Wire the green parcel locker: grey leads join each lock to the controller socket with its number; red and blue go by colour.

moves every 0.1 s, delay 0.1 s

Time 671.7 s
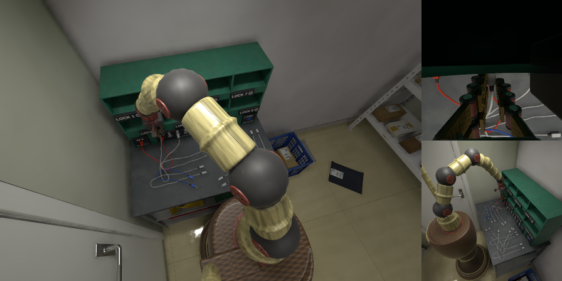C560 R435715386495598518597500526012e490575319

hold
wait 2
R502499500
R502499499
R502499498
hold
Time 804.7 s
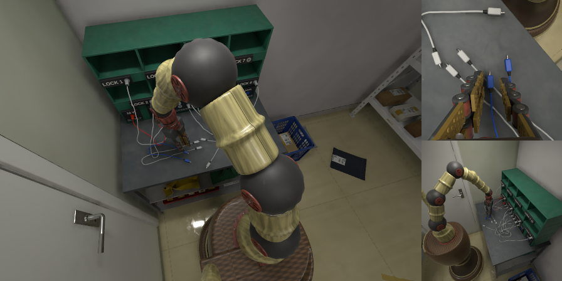C560 R471703358517598493458501409025e503555310

R501498500
hold
hold
hold
R503498500
hold
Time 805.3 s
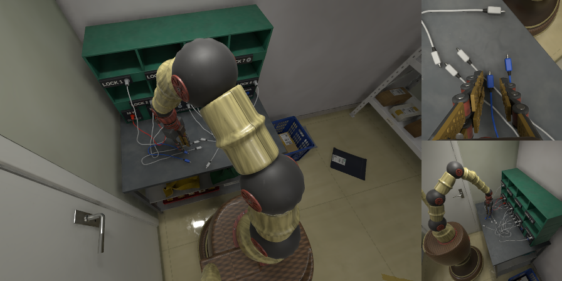C560 R471703358517598493458500409025e503555311

hold
R501499499
hold
R501499499500500500497
R499503501
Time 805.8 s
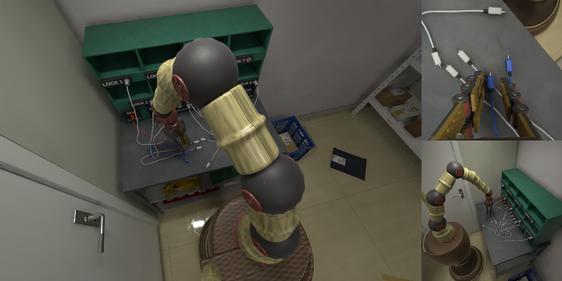C560 R471703358517598493458500409025e503555311

R496510503501500502500
R496510502
R499504501
R498507502501499502500
R494517504502498503500
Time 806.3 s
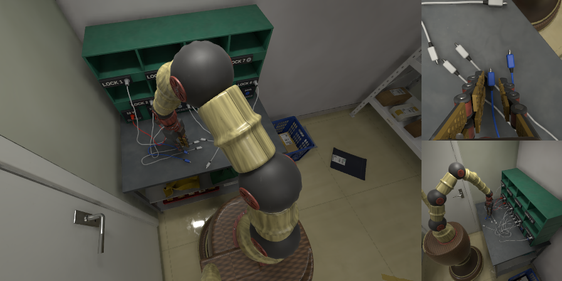C560 R469707360515599494458501409022e501557312

R494523503501498503500
R496519502
R500515500
R501512499
R501507499
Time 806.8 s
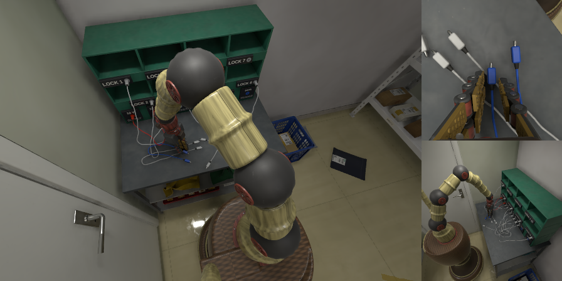C560 R467717361512599495460500409022e498563317

R501502500
hold
R502498499500500500478
hold
R501498499
hold
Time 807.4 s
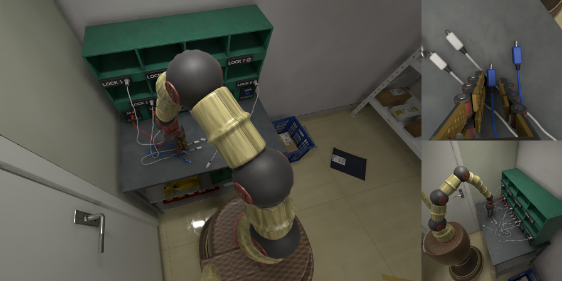C560 R467719361512599495460500409022e497565318

hold
hold
hold
hold
hold
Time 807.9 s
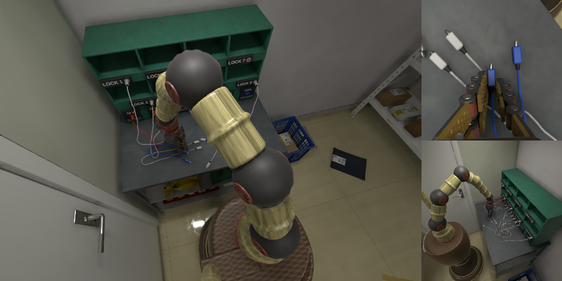C560 R467719361512599495460500409012e497565318

hold
hold
R501493499
R501486499
R501480500
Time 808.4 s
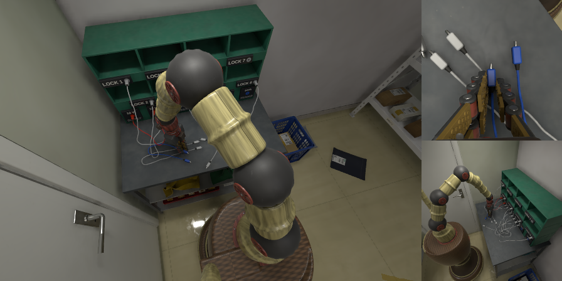C560 R467717361512599495460500409012e498563316

R501480499
R501485499
hold
hold
hold
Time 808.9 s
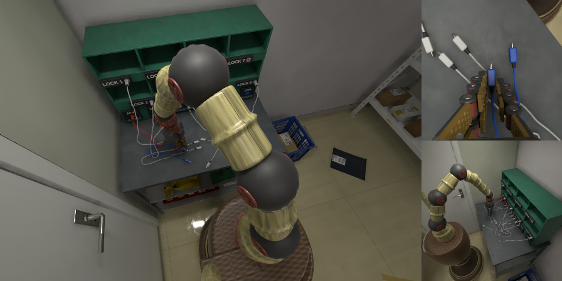C560 R467711361512599495460500409012e500560315

hold
R503490498500498500500
R506481496500496500500
R508470495500494500500
R510465493500492499500
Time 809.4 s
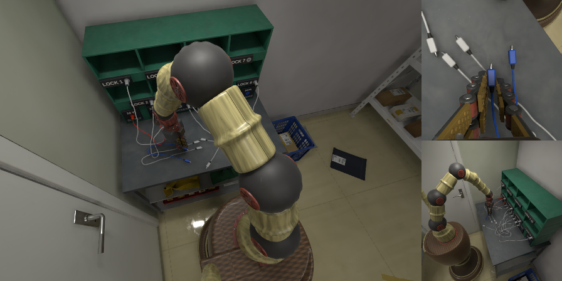C560 R468707360512599496463500407012e501558312

R510462493500491498500
R511462493499491498500
R510462494499491498500
R510462494499490498500
R511462493499490498500
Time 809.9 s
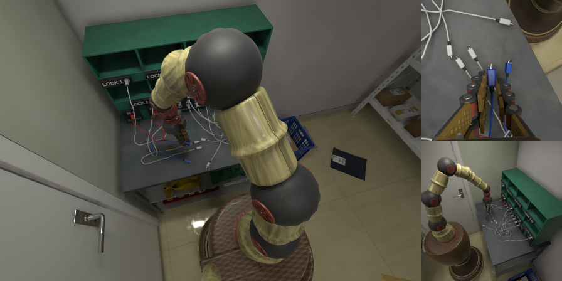C560 R473688357515599498478501402012e509547302

R511462492500491499500
R511461493500491499500
R511461493500491498500
R510462493499491498500
R510463493499491498500
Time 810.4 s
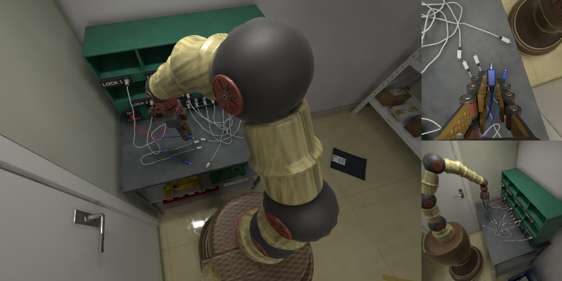C560 R478667353518598501497501400012e520537289

R511462493500491498500
R511462493500491498500
R511461493500491499500
R511462493499491499500
R511462493500491499500
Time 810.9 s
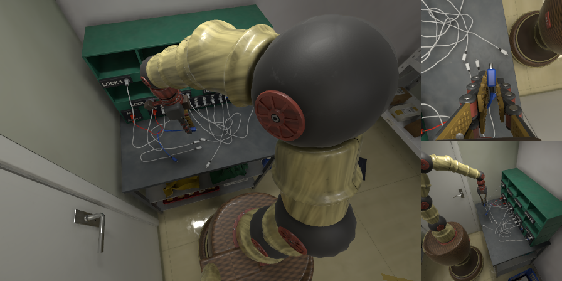C560 R483650350519598504512502401012e528532279

R510463494500491498500
R509468494500493498500
R507476496500495499500
R504487497500497499500
hold
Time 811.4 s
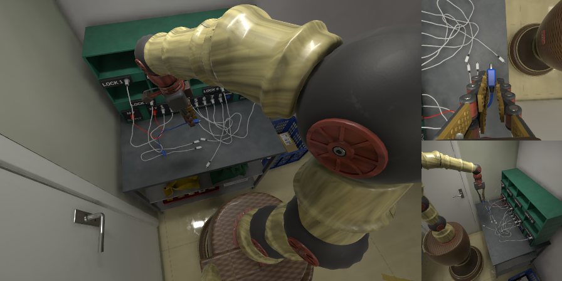C560 R486635348521598507525502403012e536529270

hold
hold
R502498499
hold
hold
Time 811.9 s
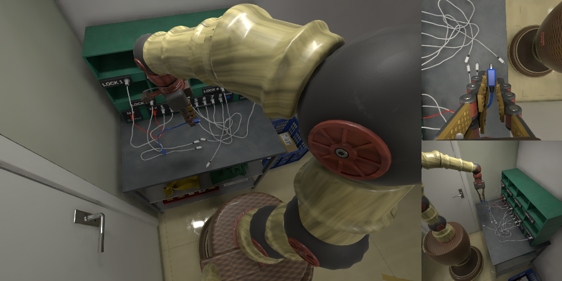C560 R486635348521597507525501403012e536529270

R502498498
hold
hold
R502498499
hold
R503494500500499501500
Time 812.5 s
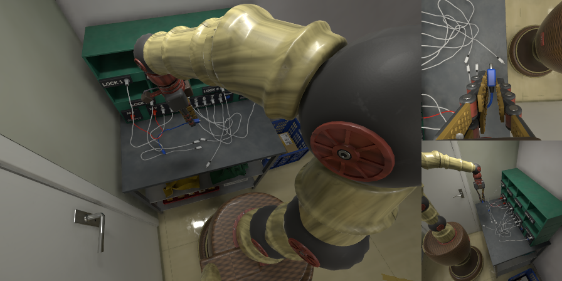C560 R487635348521597507525501403012e536529270

R505488500500497501500
R507479500500494500500
R509470500500491500500
R511465501500490500500
R511464501500490500500
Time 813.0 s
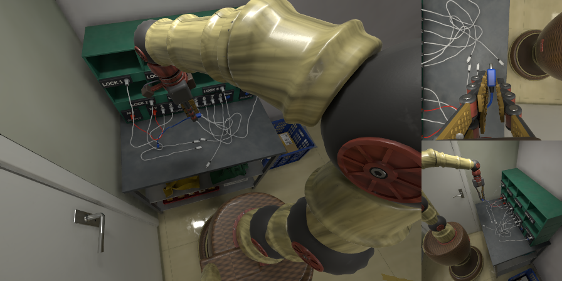C560 R489626348520598509534502406012e539528266

R511464502499490499500
R511464502499489499500
R511465501500489500500
R511464501500490500500
R512464500500490500500
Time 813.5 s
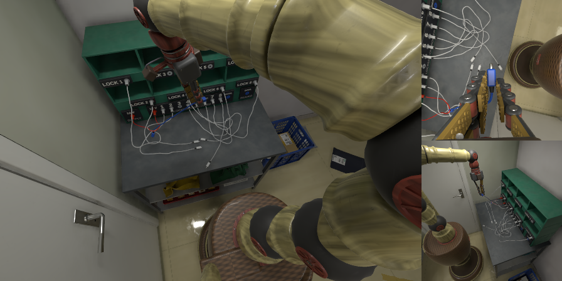C560 R494608349518598512551501414012e545527259

R511464501500490500500
R511464501500490500500
R512463501500490499500
R512464500500490499500
R513469497500492500500
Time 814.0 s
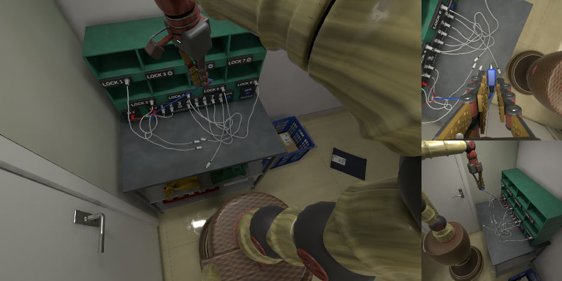C560 R499592350516597516565501424012e550526254

R513475495499494500500
R512480493
hold
hold
hold
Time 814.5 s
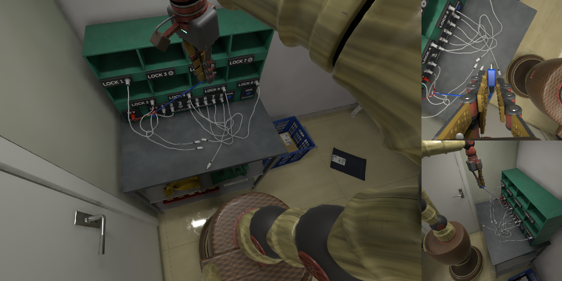C560 R502588349515597517570502428012e553526249

hold
hold
R504494495499496500500
R501504495499493499500
R495518496498489499500
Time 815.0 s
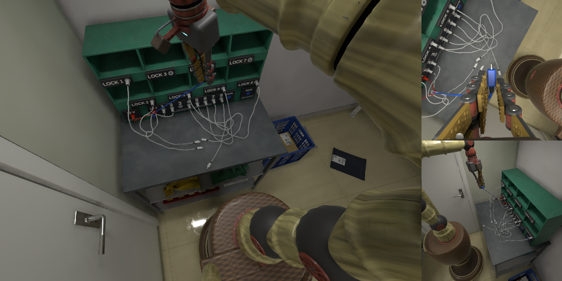C560 R501590349514597518572502430012e553526249

R489532498498485500500
R486543499498483500500
R484549500499483500500
R485553499500483500500
R488554496500483501500
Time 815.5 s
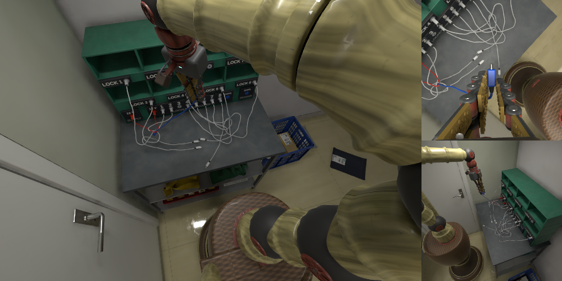C560 R493609351511598519587500451012e548527255

R492554493500483501500e496500506
R495553491500483501500e494499506
R495552491500483501500e492500509
R495553491500483501500e490502511
R495553491500483501500e488503513
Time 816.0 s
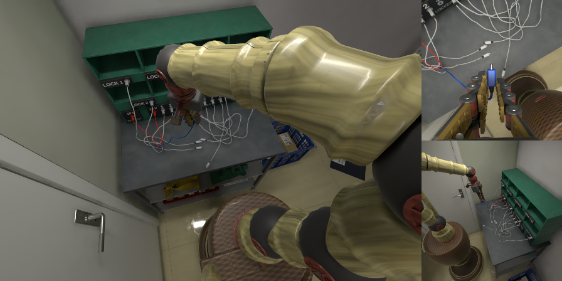C560 R489637348504598521598500479012e546528258

R495553490500483501500e486504516
R495552490500483500500e483505518
R495552490500483500500e481506521
R495551491500483501500e479507524
R496549491500484501500e477508525
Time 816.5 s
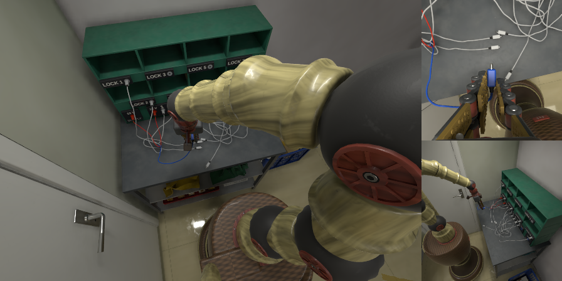C560 R485664344498598522600500509012e539529266

R497539492500488501500e480508522
R499527494500491501500e485507516
R500512496e491504509
R501503498e496502504
R501499499500500500500e497501502
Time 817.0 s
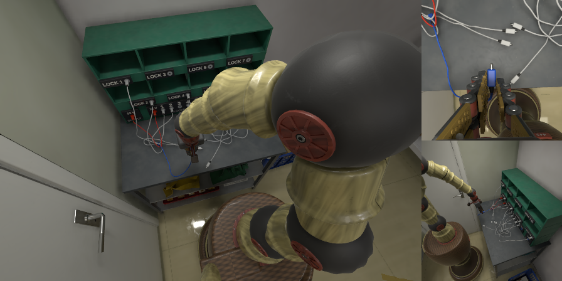C560 R484679341494598521597500526012e532532275

R502499499e497501502
Re497500502
hold
hold
hold
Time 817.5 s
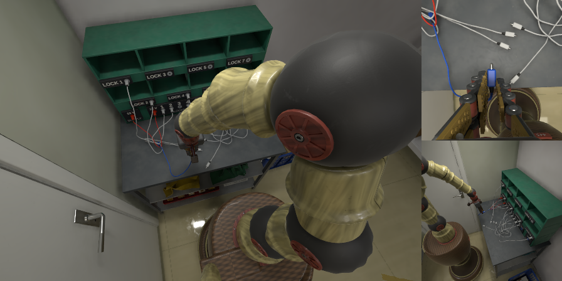C560 R484680341494598521597500526012e532532275

R502502501500504500500
R503507502499510500500
R504516505499518500500
R504523507498525500500
R506528509498531500500
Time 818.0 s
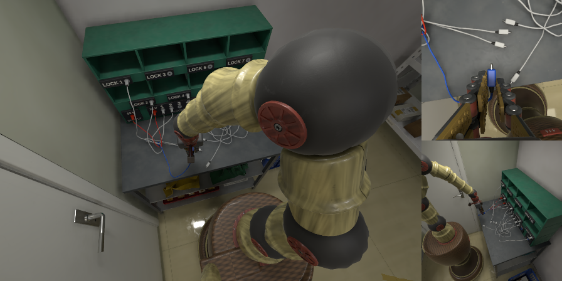C560 R484685343498598520600500508012e528534279

R506530510498534501500
R506531509499535501500
R506530508499535501500
R506529508499534502500
R506528508499532502500
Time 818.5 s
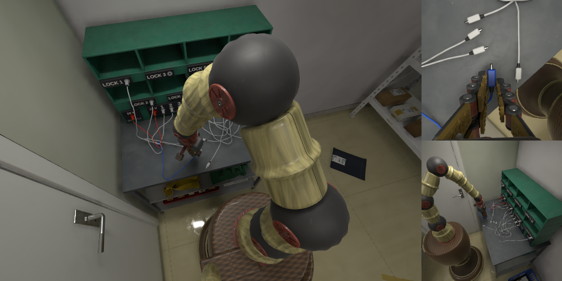C560 R487701348508599514586500449012e518543293

R505524506499525502500
R503520504500516501500
R502520501500508501500
R502523500
R501521499
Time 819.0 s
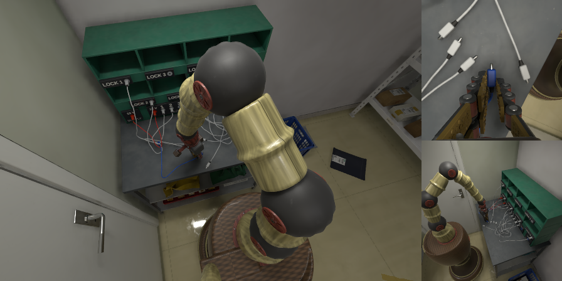C560 R488714350509599509565501424012e512552304

R501514500501500500514
R501506499
hold
hold
hold
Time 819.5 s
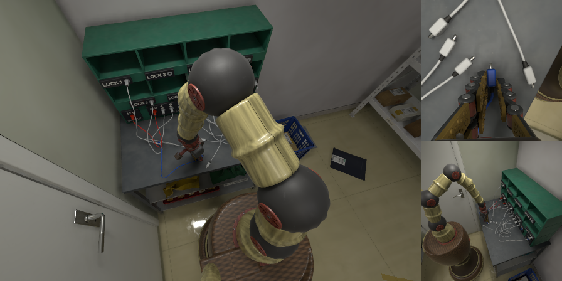C560 R488720350509599510565501424017e509557307

hold
R501497500
R501491500
R501482500500499500500
R501472499500496501500
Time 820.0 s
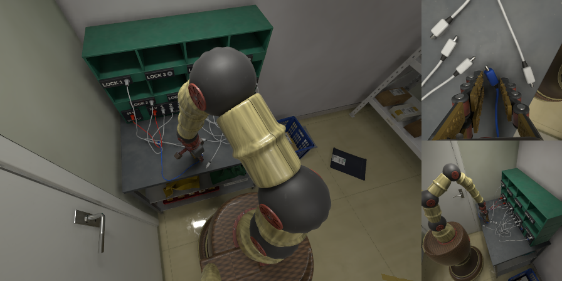C560 R489718350509599510565501424026e510556307

R501465499499492501500
R498461499499483501500
R492461501498475500500
R479472502498470500500
R465484504498468501500
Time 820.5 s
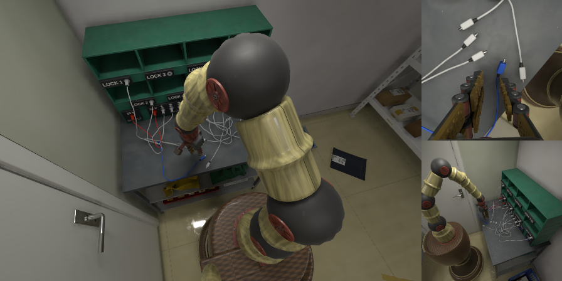C560 R486700351505599511584501445026e516546298

R453494505498466501500
R446496506498465500500
R444497505497464500500
R444496505497464501500
R447496505498465501500
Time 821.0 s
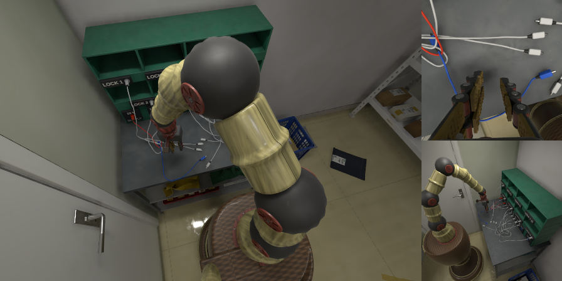C560 R460698354500600508600500504026e508547299

R452497504498468501500
R464498503499476501500
R477498502499485501500
R490497501500493501500
hold
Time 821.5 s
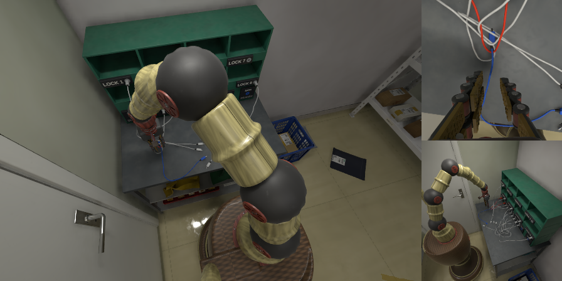C560 R441697355497600505589500545026e499553302

hold
hold
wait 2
R501499500
R500499500
hold
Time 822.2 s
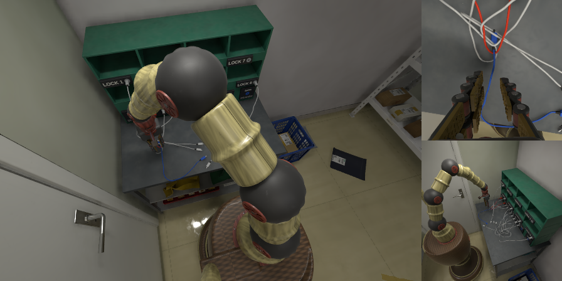C560 R441697356497600505589501546026e498553302

hold
hold
R502504496500503500500
R503512493500506500500
R503521490500510500500
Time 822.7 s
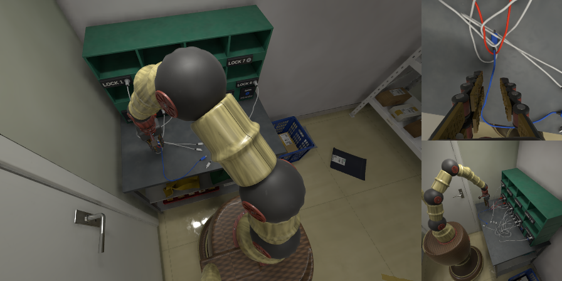C560 R441698356497600505590501544026e497553302

R503525489500512500500
R503526488500512500500
R503525490500510500500
R502521494500506500500
R502518497
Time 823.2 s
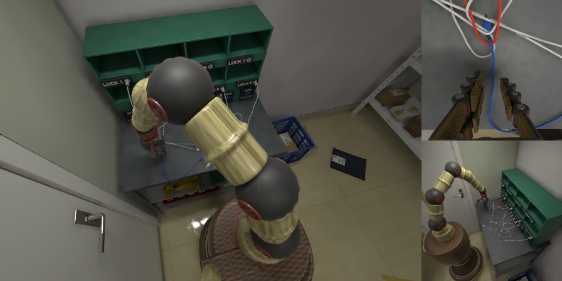C560 R442711351498600505596500527026e492559305

R502515499
R502512499
R500505500
R501501499
hold
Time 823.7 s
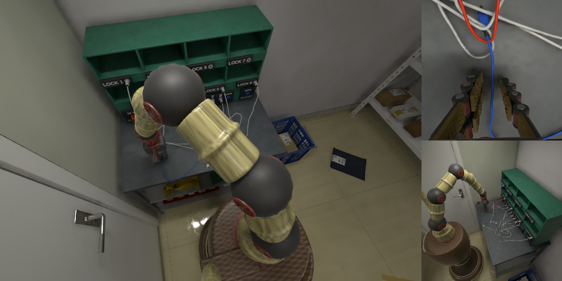C560 R442719350499600505597500525026e489564307

R502498499500500500474
hold
hold
hold
hold
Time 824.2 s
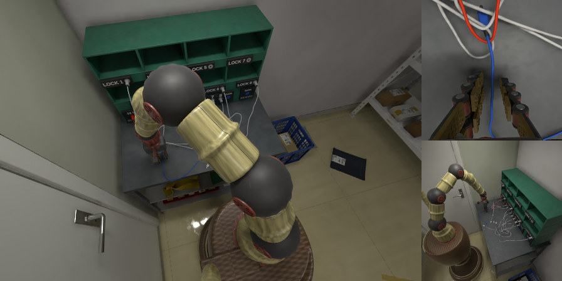C560 R442719350499600505597500525023e489564307

hold
hold
hold
hold
hold
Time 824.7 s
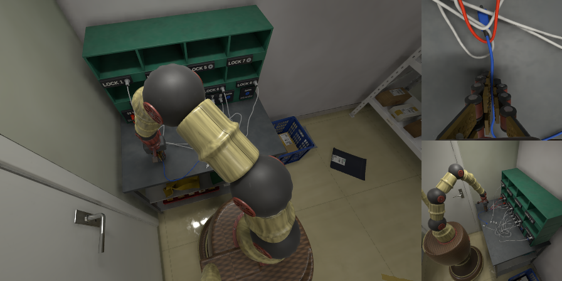C560 R442719350499600505597500525001e489564307

hold
hold
R501498499
R500498496
R500498493
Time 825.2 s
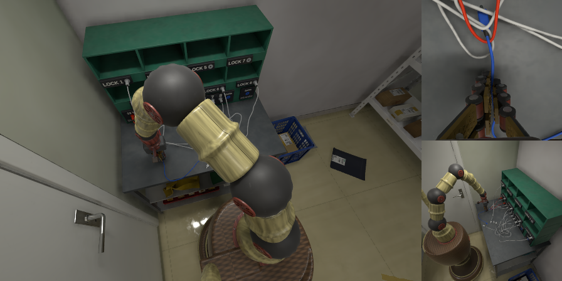C560 R442719350499600505597500525000e489564307

R500499490
R499499489
R499498489
R500498491
R501498494
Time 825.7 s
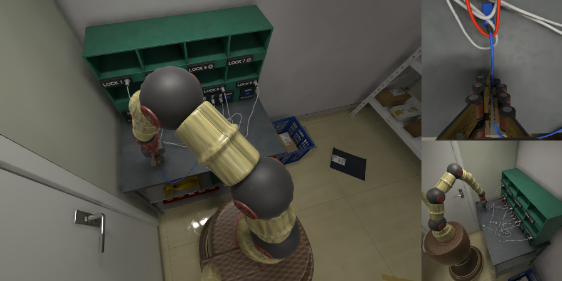C560 R441719345498600505597500525000e488563305

hold
hold
hold
R497499500500503500500
R491499503500507500500
R483499504500510500500
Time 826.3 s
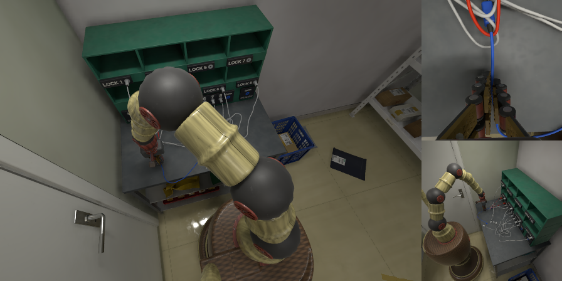C560 R439718345498600505597500522000e488563304

R477498504500513500500
R472497502500515500500
R471495502501515501500
R471495502501515501500
R470495503500516501500
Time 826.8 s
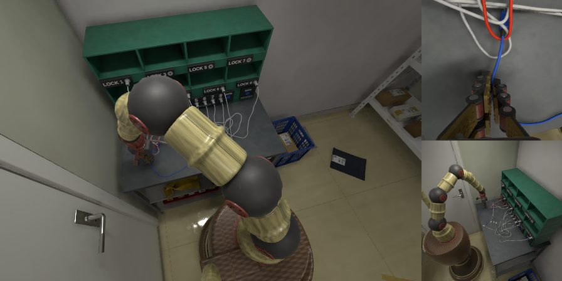C560 R425718347500600506600500496000e481568304

R470496504500516501500
R472497505500515501500
R476496505500513501500
R482496504500510501500
R491497502
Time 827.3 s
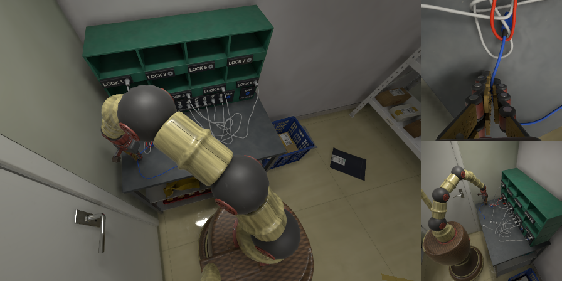C560 R411717350501600505596501471000e475574305

R498497500501502500500
hold
R501498499
hold
hold
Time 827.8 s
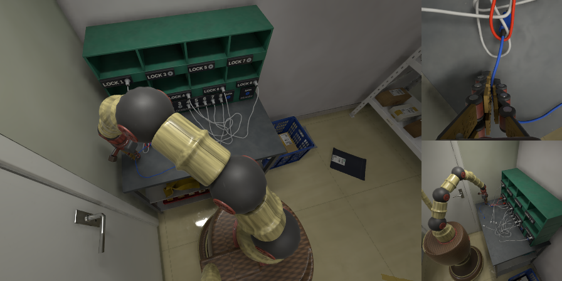C560 R410717350501600506595501470000e474575305

hold
R501498498
R501498496
R500497494
R499497494
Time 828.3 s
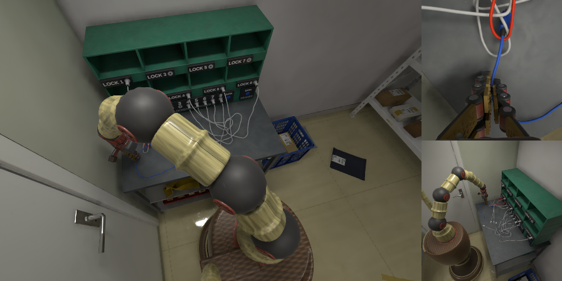C560 R410717349501600506595501470000e474574304

R499497494
R499498493
R499498493
R499498493
R499497494
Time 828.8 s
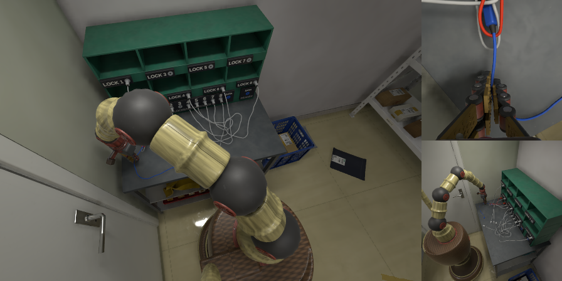C560 R409716346501600506595501470000e473574303

R499497493
R499497493
R501498499
hold
hold
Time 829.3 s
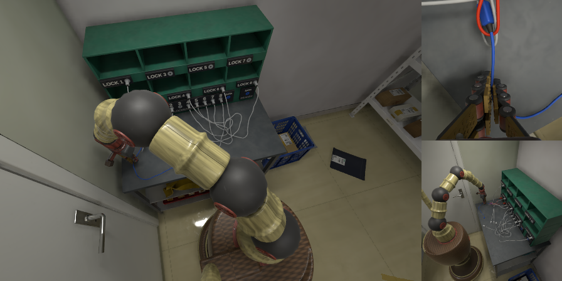C560 R409716345501600506595501470000e473574302

hold
hold
hold
hold
hold
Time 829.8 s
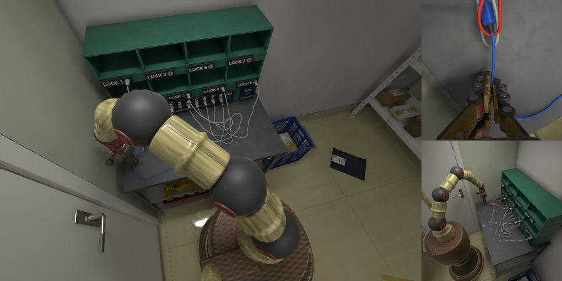C560 R409716345501600506595501470000e473574302

R501498500
R502495503
R503492506
R503487507
R503483507
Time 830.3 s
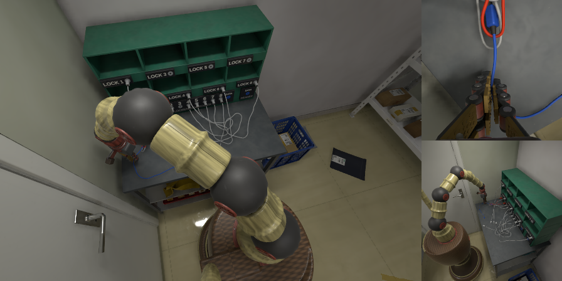C560 R409714347501600506595501470000e474573303

R502479504
R502478501
R501477499
R501478499
R501480499
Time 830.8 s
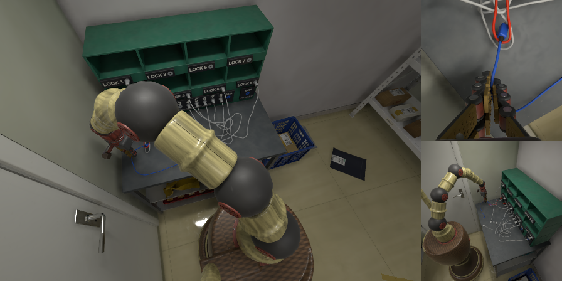C560 R409704349501600506595501470000e477568302

R502484499499500500500
R501489499
hold
hold
hold
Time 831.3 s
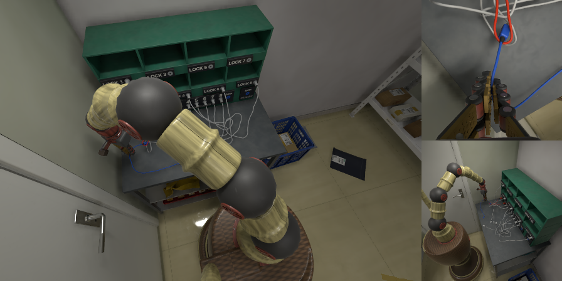C560 R409700348501600505595501470000e479565301

hold
hold
hold
hold
hold
